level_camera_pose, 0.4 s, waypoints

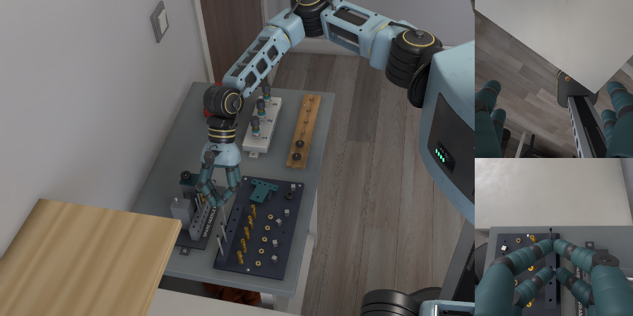R -145 912 728, -14 82 -55, -97 0 25, 0, tips 19 -7 130, 19 6 130, -19 9 131, -19 -8 131. L 104 787 253, 0 100 0, -35 0 94, 112, tips 19 66 131, 19 -66 131, -19 -66 131, -19 66 131. Base. Camera 1072, -8 73 68, 99 11 0
R464728432486582445403500525000t500500500i500500500m500500500r500500500 L526697313500600500465500594112t500500500i500500500m500500500r500500500 B500500500

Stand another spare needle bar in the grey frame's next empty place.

R447727440486582444403500525000t500503499i500497498m500496498r500504498
